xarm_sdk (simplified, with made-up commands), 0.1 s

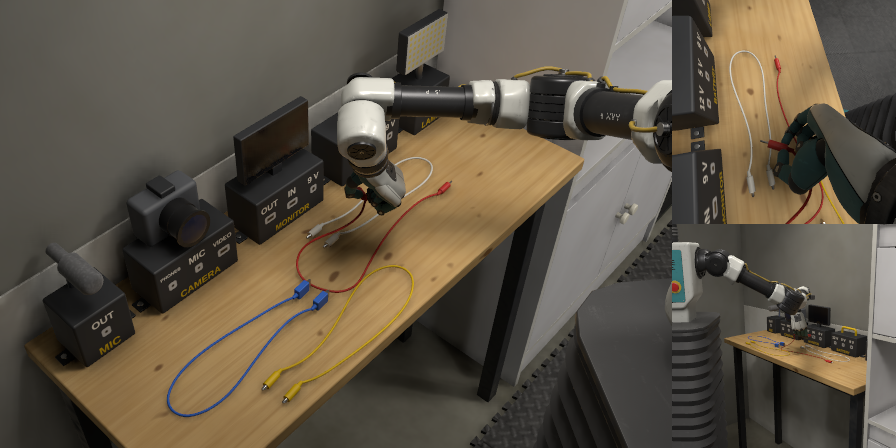R 344 -547 84, 40 -26 -88, -92 -10 -39, 1, tips 17 34 106, 19 56 109, 6 45 63, -10 43 56, -22 42 51. Base. Camera 519 475 1018, -9 -72 -69, -99 12 1
arm.set_servo_cartesian([343.8, -546.8, 83.9, -156.2, -16.3, -90.9])
arm.set_gripper_position(8)
arm.move_thumb(16.6, 34.5, 106.2)
arm.move_index(18.6, 55.8, 108.8)
arm.move_middle(6.2, 45.1, 62.8)
arm.move_ring(-10.2, 43.2, 55.9)
arm.move_little(-22.0, 41.9, 50.7)
base.move(0.0, 0.0, 0.0)

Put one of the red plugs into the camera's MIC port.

arm.set_servo_cartesian([382.8, -513.7, 81.9, -150.7, -14.4, -86.8])
arm.set_gripper_position(0)
arm.move_thumb(18.2, 41.9, 102.9)
arm.move_index(20.1, 47.6, 104.4)
arm.move_middle(6.2, 44.3, 62.4)
arm.move_ring(-10.7, 42.8, 55.4)
arm.move_little(-21.5, 41.5, 50.5)
